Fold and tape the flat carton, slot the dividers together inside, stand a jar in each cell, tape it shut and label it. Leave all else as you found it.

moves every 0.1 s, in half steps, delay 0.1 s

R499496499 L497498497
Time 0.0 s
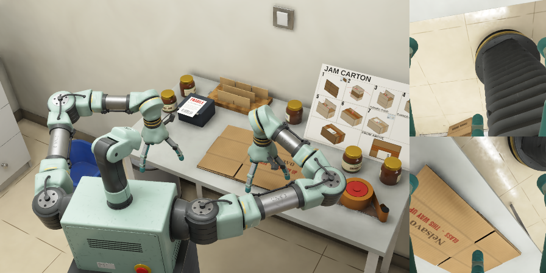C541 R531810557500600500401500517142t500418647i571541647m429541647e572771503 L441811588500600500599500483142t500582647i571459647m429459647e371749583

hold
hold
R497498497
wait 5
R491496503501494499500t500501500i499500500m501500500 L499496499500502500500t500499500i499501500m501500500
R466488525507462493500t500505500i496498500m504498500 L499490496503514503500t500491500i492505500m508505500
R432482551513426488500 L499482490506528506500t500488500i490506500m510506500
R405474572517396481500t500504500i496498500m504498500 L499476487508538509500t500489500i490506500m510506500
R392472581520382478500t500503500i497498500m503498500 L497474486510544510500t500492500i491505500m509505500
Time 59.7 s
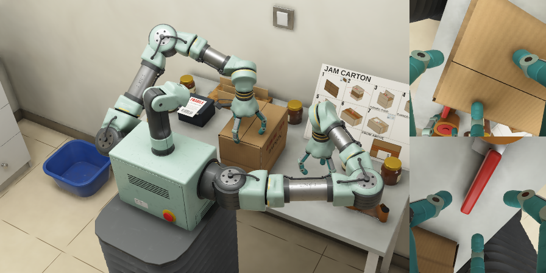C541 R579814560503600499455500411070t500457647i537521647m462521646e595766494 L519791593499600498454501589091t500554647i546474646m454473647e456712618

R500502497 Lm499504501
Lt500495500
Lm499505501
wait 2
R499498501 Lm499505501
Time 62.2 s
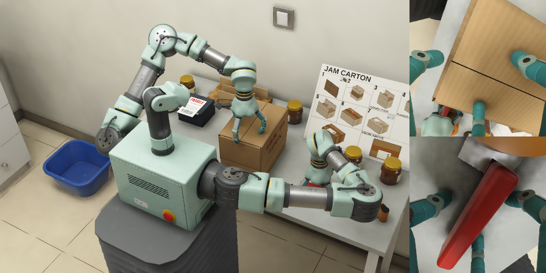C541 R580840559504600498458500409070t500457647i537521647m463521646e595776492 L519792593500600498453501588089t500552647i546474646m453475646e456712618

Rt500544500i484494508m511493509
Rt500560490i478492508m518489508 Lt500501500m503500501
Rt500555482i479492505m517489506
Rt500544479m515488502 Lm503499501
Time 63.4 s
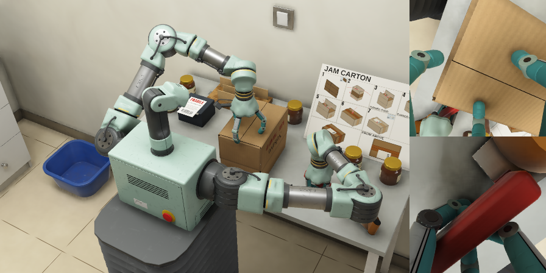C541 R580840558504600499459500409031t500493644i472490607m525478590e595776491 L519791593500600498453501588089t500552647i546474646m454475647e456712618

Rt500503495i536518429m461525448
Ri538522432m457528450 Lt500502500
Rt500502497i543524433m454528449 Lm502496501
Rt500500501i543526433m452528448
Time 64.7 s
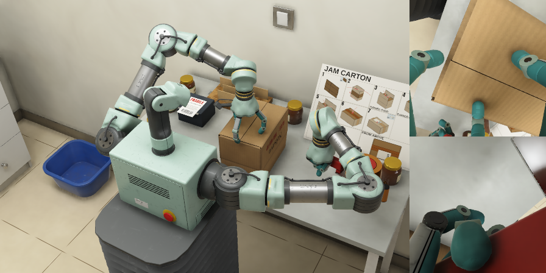C541 R579815562500600501460501408027t500500636i475487589m530479569e595767495 L519792593500600498453501588089t500553647i546474646m455474647e456712618

R457354574514482526500m451525450 Lt500503500m501495501
R455358580515482527500t500500499m449525451 Lm501496501
R450364584518480530500m450525451
R446368588519480532500i538529432m451523450 Lm501498501
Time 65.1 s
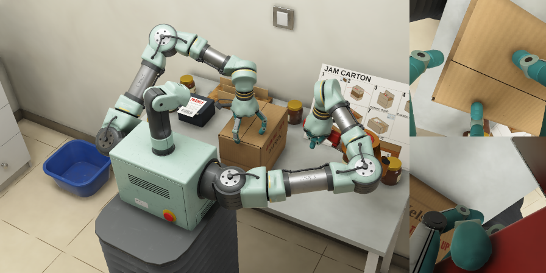C541 R573793573485599507469502405028t500499636i475486589m530479569e595759505 L519792593500600498453501588091t500553646i546474646m454472646e456712618

R443372591522482532500m448524451
R442374592523482533500m450524451
R440376594526484533500i537530433m450522451 Lm502500501
R439380595528484535500t500500501m448523452 Lm502501501
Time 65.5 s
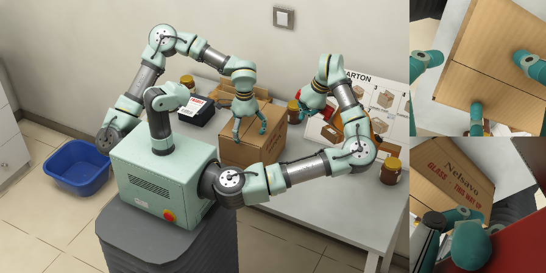C541 R564773588466593515477508403027t500500636i475486589m530479569e594753519 L519792593500600498453502588091t500554646i546474646m454471647e456712618

R436382598532486536500t500501500m447523452 Lt500501501
R436384598532486539500i537531433m449523451 Lm502502501
R436388601535488539500t500500499m449522451
R436390603536490540500m447523452
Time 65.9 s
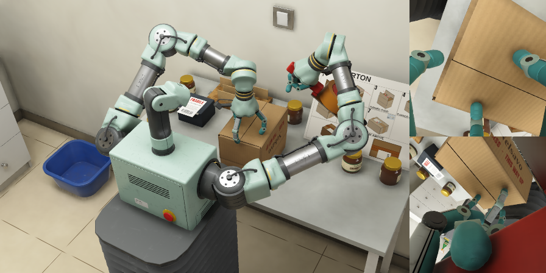C541 R555755603446580525483519403028t500500636i475486589m531479569e590749532 L519791593500600498453502588091t500554647i546474646m454471647e456712618

R436394606539492543500t500500499m449523451 Lt500497500i495503500m505505500
R436396609541494549500t500501498i536532433m450522451 Lt500491499i488507499m511509499
R437404613546496553500t500500501 Lt500485499i482510498m518512498
R442412619550500560500m447523452 Lt500487499i488506499m515511499
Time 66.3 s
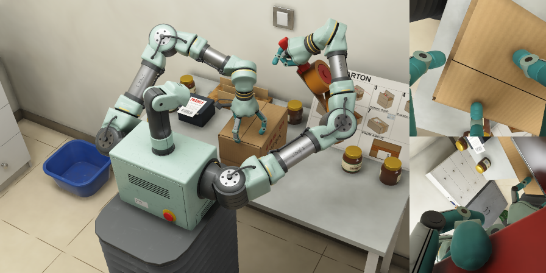C541 R544738620427558536482534408028t500501635i476486589m531479569e584750546 L519792593500600498453501588087t500554647i542476646m455472646e456712618

R448442625552504566500m449523451 Lt500493500i498501500m507505500
R458482626555510575500m450522451 Lt500499500i506496501m498500501
R466528624540514570500i536533434m447523452 Lt500502500i509495501m495497501
R469566615512512555500 Lt500503500i508496501m493496501
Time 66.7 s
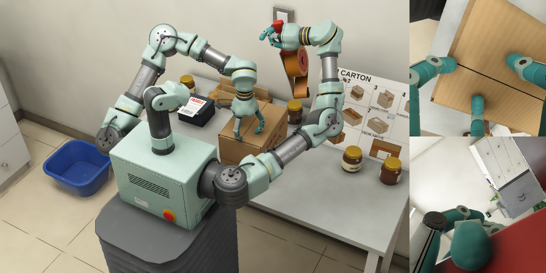C541 R536727640414519547467549419027t500500636i476486589m531479569e578762560 L519792593499600498453501588066t500546646i533481646m466480645e456712618

R474570591492508535500m449523451 Li506497500m492495501
R479550556m449522451 Lt500504500i505497500
Rm447523452 Lt500504501m492495502
Rm449523451 Li503498500m492495502
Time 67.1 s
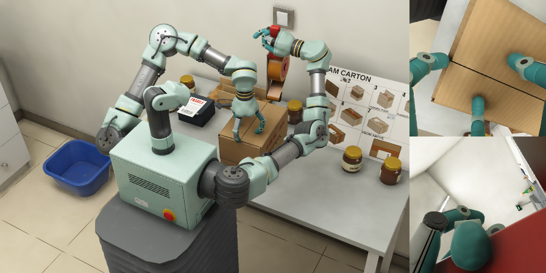C541 R532736656414494551451540423027t500500636i476486589m531479569e570780569 L519792593499600498453501589076t500547646i542476646m463479645e457712617

Rm449522451 Lt500504501
Rt500499500m447523452
Lm494495501
R496498498m449523451
R497502500499500499500m449522451
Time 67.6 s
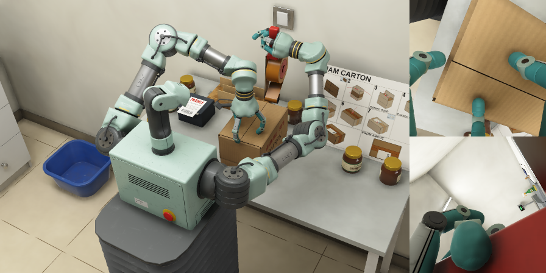C541 R531737656415494552450539423028t500499636i476486589m531479569e570780569 L519792593499600498453501588080t500549646i544475646m460478646e456712618

R501530507491502503500t500501500m447523452 Li501499500
R505560517483502508500t500501499m449523451
R508568523471502514500m449522451
R507552521469502516500m447523452
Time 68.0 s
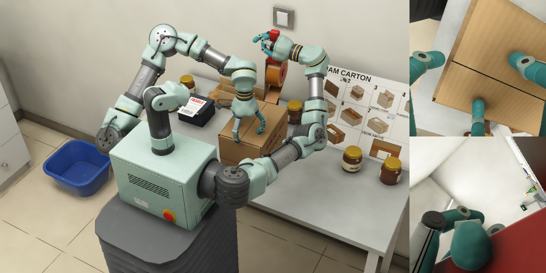C541 R532742658415494553449534421027t500500636i476486589m531479569e570782569 L519792593499600498453501588082t500549646i544474646m459477646e457712618

R504528513474502511500t500501498
Rt500499501m449523451
R497502500490500501500i535533434m449522451
Rm447523452
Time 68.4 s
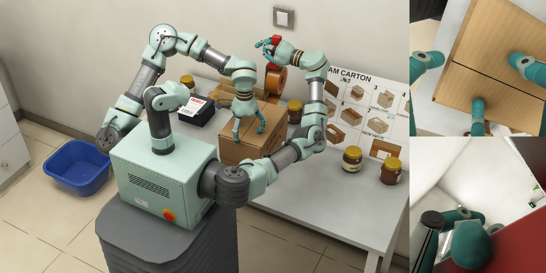C541 R534748661416495554447523419028t500500635i476486588m531479569e570785569 L519792593499600498453501588082t500549646i544474646m460477646e456712618

Rt500502498m448524451
Rt500501500m449522450
R493492496m449522451
R494480497t500499501m447523452
R494464497491502503500m448523451
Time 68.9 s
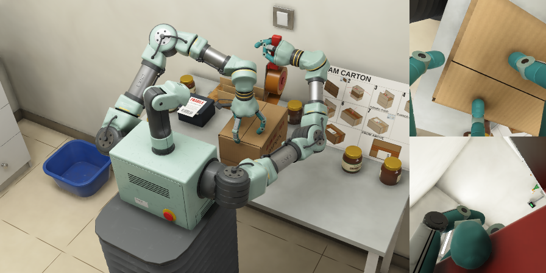C541 R534748661416495554447523418028t500500636i476486588m531479569e569785569 L519792593499600498453501588082t500549646i544474646m460477646e456712618

R496452498m449522451
R496446498491504503500m447524452
R494444497493504501500m448524451
R494440494496504498500m449522450
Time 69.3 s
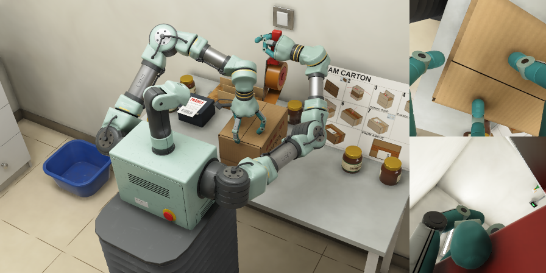C541 R534742661416495554446522419028t500500636i476486588m531479569e569781570 L519792593499600498453501588082t500549646i544474646m460477646e456712618

R490438490500502497500m449522451
R489436486506502494500t500500501m447523452
R485440478507502493500t500499500m448523451
R481444471510502490500t500500499m449522451
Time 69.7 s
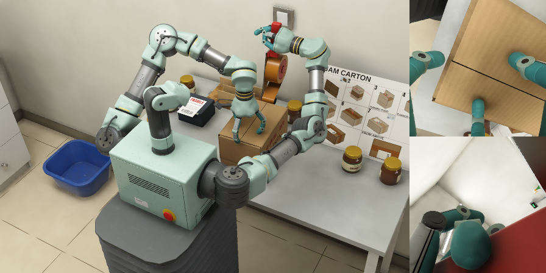C541 R533734660416495555446525420028t500500636i476486588m531479569e569776570 L519792593499600498453501588082t500549646i544474646m460477646e456712618

R475458460511502492500t500500499m447524452
R470474448511500492500t500501499m448524451
R467490446511500492500t500502499m449522451
R467502448511500492500t500502498
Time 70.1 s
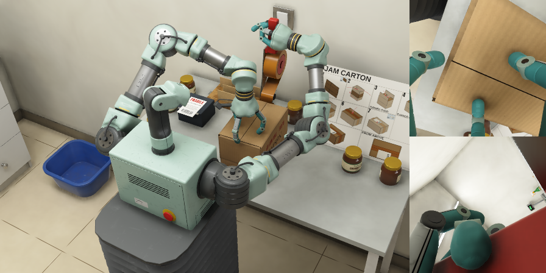C541 R530728654417495555446532422028t500500635i476486588m531479569e572775568 L519792593499600498453501588082t500549646i544474646m459477646e456712618

R471514458510500493500t500499501m447523452
R475524468510500493500m448523451
R477526470509498492500m449522451
R474522467509498492500m447524452
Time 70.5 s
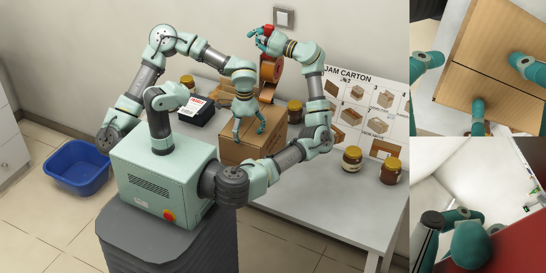C541 R526730648417494555447538424028t500500636i476486588m531479569e574781564 L519792593499600498453501588082t500549646i544474646m459477646e456712618

R470512457511498492500m448524451
R468512455511500492500m449522451
R477512464
Rm447523452
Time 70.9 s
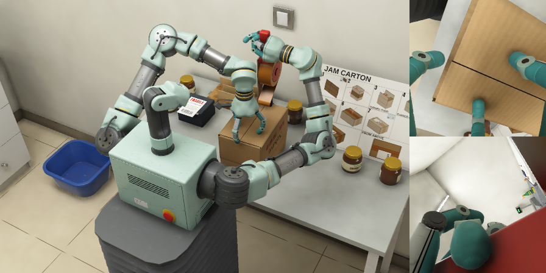C541 R522731641416495554449545427028t500499636i476486588m531479569e576784561 L519792593499600498453501588082t500549646i544474646m459477646e457712618

R493510493m448524451
Rm449522451
hold
Rm447523452
Rm448524451 L494504503t500503500m496497501
Rm449522451 L483472514t500504500i501500500m495496501
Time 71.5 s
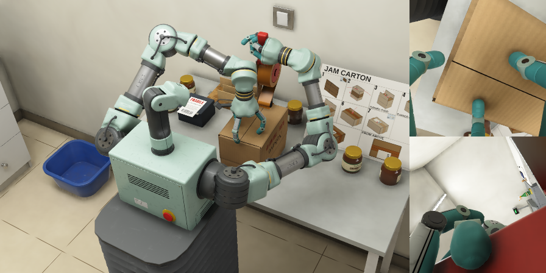C541 R521731639416495554450548428028t500499636i476486588m531479569e577785560 L519792593499600498453501588082t500549646i544474646m459477646e457712618

R499510501497498503500t500500501 L467440526t500505500i502499500m494496501
Rm447523452 L447424554t500504500i503499500m495497500
Rm448524451 L426430576m497498500
R497510500499498501500m449522451 L413446597i502499500
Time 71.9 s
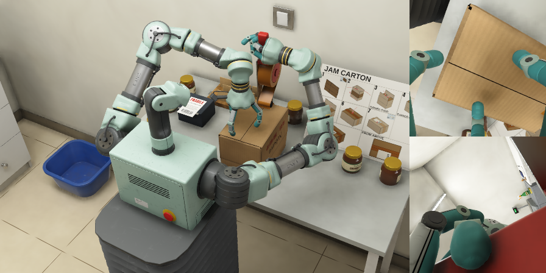C541 R521731639416495554451548427028t500499637i476486588m531479569e577785560 L515784597498600497453502588091t500554646i546473646m453473647e451710619

L406460607
R501508501499498501500t500501499m447523452 L404464611
R501508501m448524451 L403468613
R501508501499498501500m449522451 L403468613
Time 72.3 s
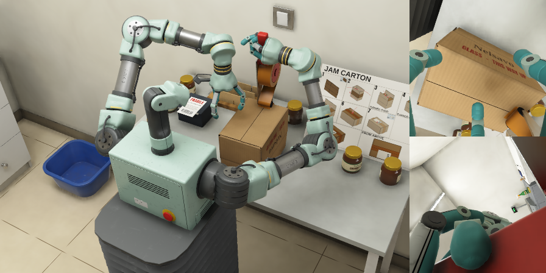C541 R521731639415496553452548427028t500500637i476486588m531479569e577785560 L500778614499600497453502588094t500555646i547473646m452473647e435707625

R500508500 L409468607
R500508500499498501500m447523452 L432476576
Rt500499501m448523451 L459486544
Rt500499500m449522451
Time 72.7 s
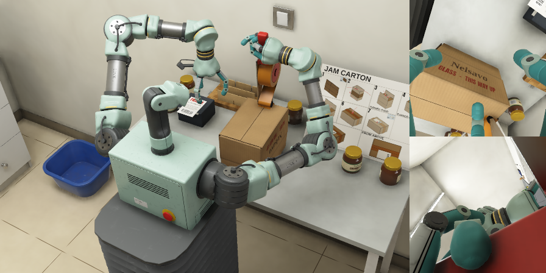C541 R521731639415496552453548426028t500500636i476486588m531479569e577785560 L487773629499600497453502588094t500555646i547473646m452473647e419708629

hold
Rm447523452
Rm448523451
R500508500m449522451
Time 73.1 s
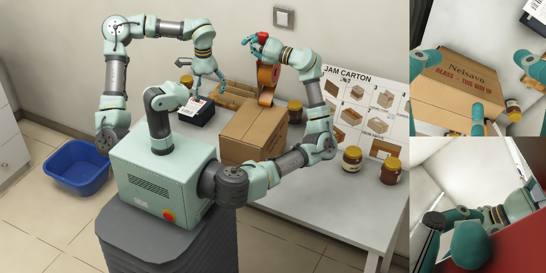C541 R521731639415496552453548426028t500499636i476486588m531479569e577784560 L486773630498600497453502588094t500555646i547473646m452473647e417708629

hold
Rm447523452 L501498499
Rm448524451 L503498497
Rm449522451
Rt500500501
Rm447523452
Rm448524451
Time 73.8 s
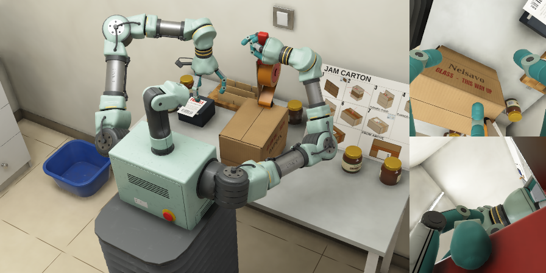C541 R521731639415496552453548426028t500500637i476486588m531479569e577784560 L487773630498600497453502588094t500555646i547473646m452473647e417708629

Rm449522451
hold
Rt500501499m447523452 B497500500
Rm448524451 B486499500
Rm449522451 B471498500
B457497500
Rm447523452 B446497499
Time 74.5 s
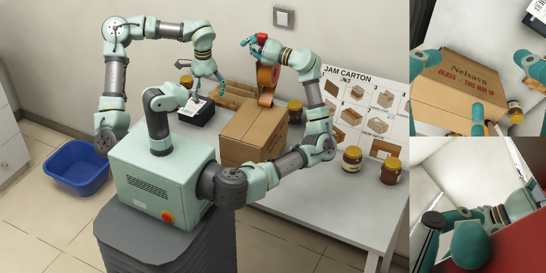C541 R519732636414496552453549426028t500500636i476486588m531479569e575783555 L485774627498600496453502588094t500555646i547473646m452473647e415708624

Rt500499501m448524451 B439497499
Rt500499500m449522451 B436496499
B439496500
Rm447523452 B446497500
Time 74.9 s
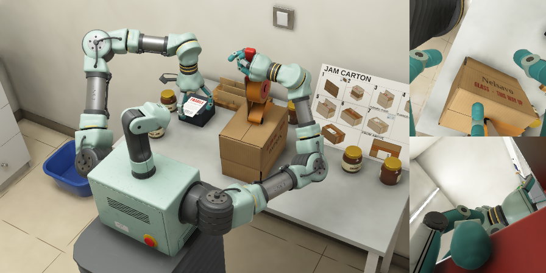C541 R507732612415497552453549426028t500500637i476486588m531479569e564784534 L473773604498600497453502588094t500555646i547473646m452473647e404708603

Rm448523451 B456498500
Rm449522451 B469498499
B484499500
Rm447523452
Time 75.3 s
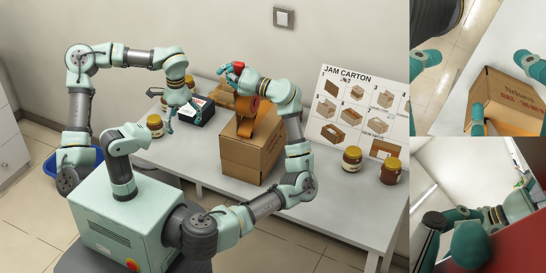C541 R498732595415496552453548426028t500499636i476486588m531479569e554785517 L464773587498600497453501588094t500555646i548473646m452473647e396708587

Rm448523451
Rm449522451
hold
Rm447523452
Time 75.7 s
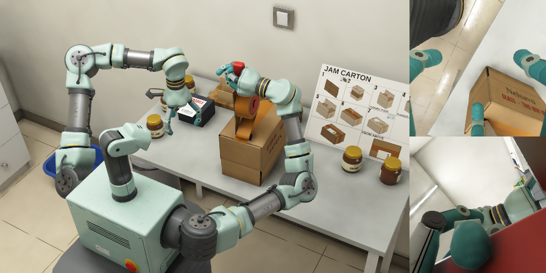C541 R499732596415497552453547425028t500499636i476486588m531479569e554784516 L464774588498600497453502588094t500555646i548473646m452473647e395708586

Rm448523451
Rt500501500m449522451
hold
Rm447523452
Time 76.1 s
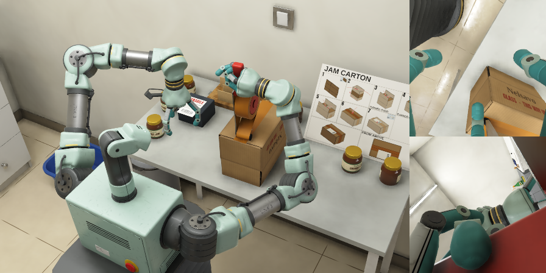C541 R498732595415496552453548426028t500500636i476486588m531479569e554784516 L464773587498600497453502588094t500555646i548473646m452473647e394708586

Rm448523451
Rm449522451
hold
Rm447523452
R493498490504500496500t500499501m448523451 L508502506500496497500
R480506464516500490500t500499500m449522451 L540512528496484487500
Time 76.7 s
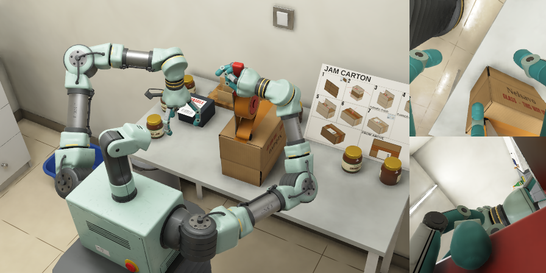C541 R498732595415496552453548426028t500500636i476486588m531479569e554784516 L464773587498600497453502588094t500555646i548473646m452473647e395708586

R463512436529500484500 L575524552493472476500
R451518414539500482500m447523452 L600532570492464469500
R445524406544500480500m448523451 L612536579491460464500
R444526401544498480500m449522451 L614538582491458464500
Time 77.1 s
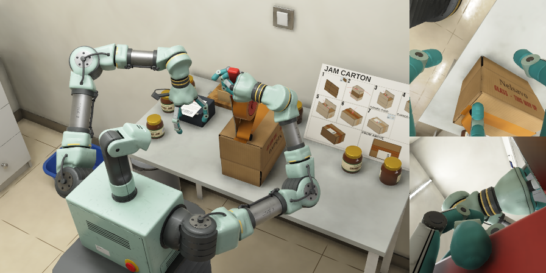C541 R494733588415497552456559432028t500499636i476486588m531479569e556787513 L473776593508600495444509582094t500555646i548473646m452473647e398713590

R443530403544498480500 L614538582491458462500
R445538406544498480500m447523452 L614540582491456462500
R447546407546498478500m448523451 L610540577492458463500
R450554410544498477500m449522451 L600540570492462466500
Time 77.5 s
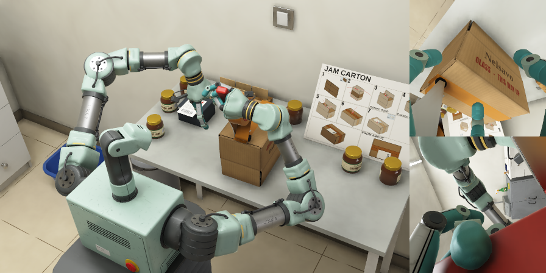C541 R486737573414494551464578448028t500499636i476486588m531479569e558795506 L492782606527596494430524567094t500555646i548473646m452473647e406723596

R452558413544498477500m447524452 L582544557493468473500
R454560414544498477500m447523452 L556550538496478482500
R455558418541498480500t500501499m449522451e491564453 L528548520
R459540426 L510536507
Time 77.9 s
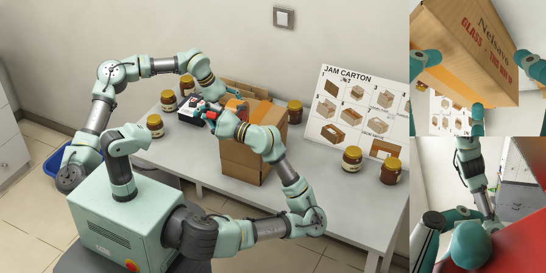C541 R479746560413493549475592469028t500499636i476486588m531479569e559804498 L506789616543590496424538553094t500555646i548473646m452473647e412733599

R466522438516498490500m447523452
R474518456509498495500t500501498m448523451 L497512500501500499500
R482524473506498494500t500499501m449522451 Li500504501
R490532487509498495500m447524452 L500508500
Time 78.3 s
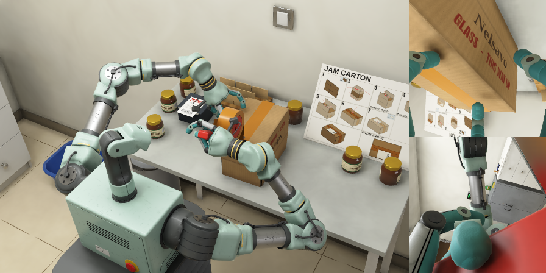C541 R473752549412492548480596480028t500501635i476486588m531479569e558810492 L507792617545589496424540551095t500555646i547469646m452473647e413736600

R496536498513498490500m447523452 Li501505501
R497536506516500488500m449522451 Li500506502
R500534508517500486500 Li500507502
R498522507m447523452 Li500507502
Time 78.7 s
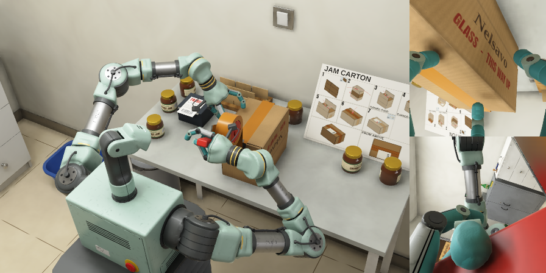C541 R472757548412492547482597484028t500499636i476486588m531479569e557815488 L508792617545589496424541551095t500555646i548469646m452473647e413736601

Rm448523451 Li502508501
Rm449522451 Li503508501
Rm447524452 Li505508501
Rm447523452
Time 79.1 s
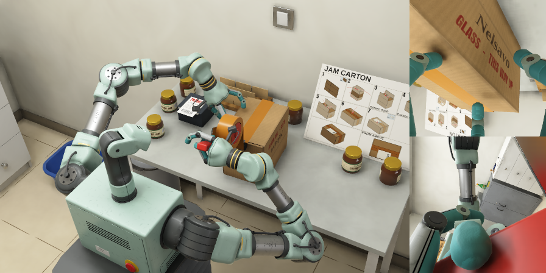C541 R472761548412492547485598487028t500500636i476486588m531479569e556817487 L508792617546589496424541550093t500555646i544470647m452473647e413736601

Rm448523451 Li506509501
R500500503m449522451
R501508507509498495500m447523452 Li507509500
R503520509509496495500m448523451 Li507509500
R503530509t500500501m449522451 Li507509500
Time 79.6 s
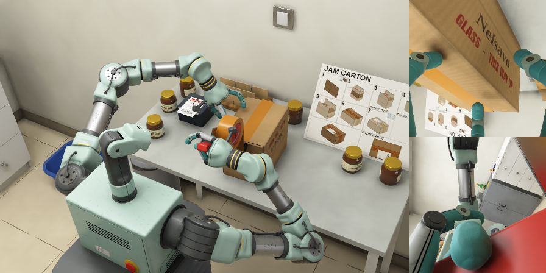C541 R473762549412492547484598487028t500500636i476486588m531479569e556817486 L508792617546589496424541550093t500555646i545471647m452473647e413736601

R501538507 Li508509500
R500542506m447523452 Li509509500
R504532510504498496500m448523451 Li510509500
R515498530491498503500m449522451 Li511508500
